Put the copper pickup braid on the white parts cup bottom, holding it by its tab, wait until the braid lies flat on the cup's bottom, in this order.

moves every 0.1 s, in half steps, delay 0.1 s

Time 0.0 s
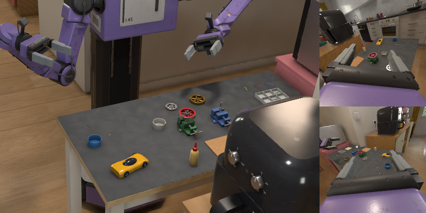C533 R434712639590507457457497410094e421768709 L550720672460507409419543539094e614677784

hold
R502500499501500502500
R505502496502500506500
R512506492506500513500
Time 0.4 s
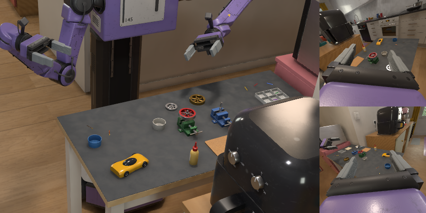C533 R434712639590507457457496410094e421768709 L550720672460507409419543539094e614677784

R519510487512500521500
R526514484514502529500
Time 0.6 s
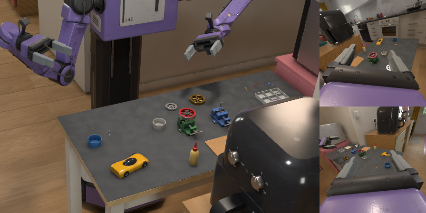C533 R434713639590511457457496410094e420768709 L550720672460507409419543539094e614677784

R531518481518504534500
R534520477519504538500
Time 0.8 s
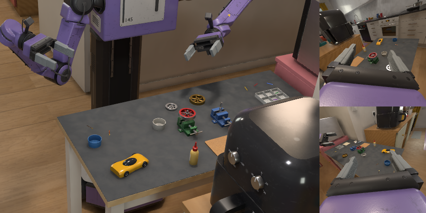C533 R437714637588520458457497410094e416766708 L550720672460507409419543539094e614677784

R538522474521506537500
R539524474521508537500
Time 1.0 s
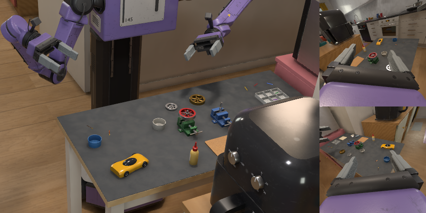C533 R440716635585533458456497410094e411764706 L550720672460507409419543539094e614677784

R541524473521510537491
R541526473523512536500
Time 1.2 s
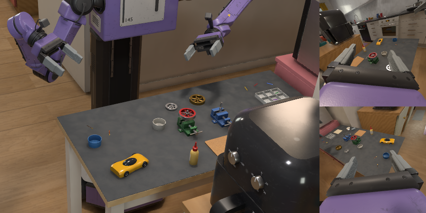C533 R444718633579546459455499411094e407761704 L550720672460507409419543539094e614677784

R543528472523516534482e448448467
R520530472518518532500e387408499
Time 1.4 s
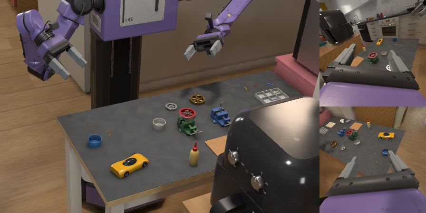C533 R448720630572558460452499412085e403757701 L550720672460507409419543539094e614677784

R516522478512514521500e336348528
R526512489510508511500e358342524
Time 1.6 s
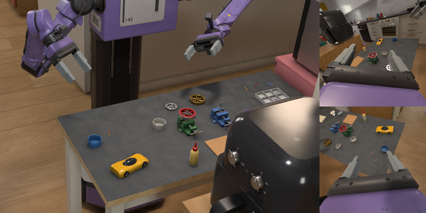C533 R451723627562568461447499415076e395750699 L550720672460507409419543539094e614677784

R534506494508506506500e426384500
R532508493508508506500e470428487
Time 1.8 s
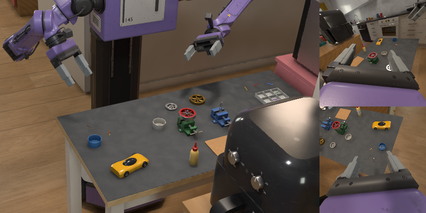C533 R452725626557572461444499417076e379734702 L549720672460507409419543539094e614677784

R523514488507510508491e482434485
R525522481511516513500e478390478
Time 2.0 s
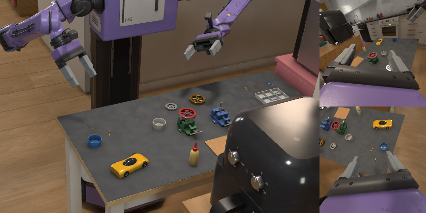C533 R455726625555574462442500418076e376727700 L550720672460507409419543539094e614677784

R534532475515522518481
R543540472517530519500
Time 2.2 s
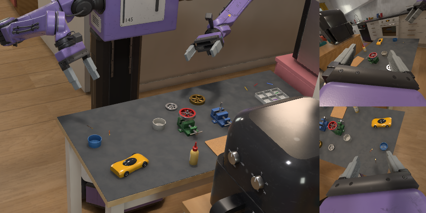C533 R457728624550578462439500421076e374719699 L550720672460507409419543539094e614677784

R549544470517534517472e537350443
R548548473513538514500e554388441
